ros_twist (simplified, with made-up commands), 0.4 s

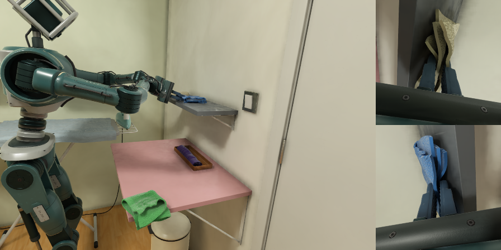R 658 -49 341, 95 0 -31, -31 -1 -95, 8. L 657 117 347, 93 0 -37, 37 0 93, 11. Base. Camera 220 -1094 490, 41 88 -26, 91 -40 7

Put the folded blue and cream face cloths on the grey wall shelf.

right_twist: {linear: {x: 0.021, y: 0.000, z: 0.000}, angular: {x: 0.00, y: 0.00, z: 0.00}}
right_gripper: {position: 0.006}
left_twist: {linear: {x: 0.025, y: 0.000, z: 0.000}, angular: {x: 0.00, y: 0.00, z: 0.00}}
left_gripper: {position: 0.009}
cmd_vel: {linear: {x: 0.000, y: 0.000}, angular: {z: 0.000}}
